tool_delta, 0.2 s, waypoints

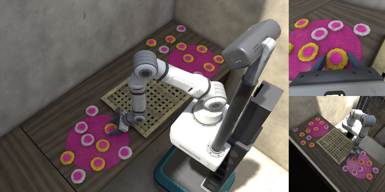R -180 1341 772, -73 68 2, 3 0 100, 74. Base. Camera 1360, 0 80 60, 100 -1 0

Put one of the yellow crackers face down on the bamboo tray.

R511500488498498502498 B500500500
